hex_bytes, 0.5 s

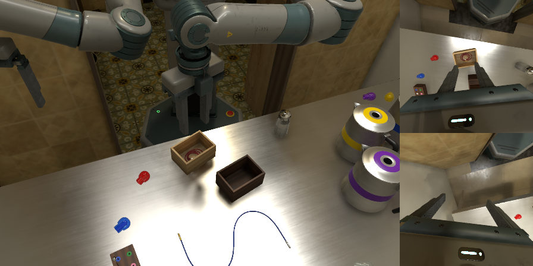R -464 525 570, 0 100 0, 100 0 -5, 128. L -12 545 513, 0 100 0, 80 0 61, 50. Base. Camera 1487, 0 75 66, 100 0 0

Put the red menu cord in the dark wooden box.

80080080080080080000080780A9777F87F37E19BA800800800
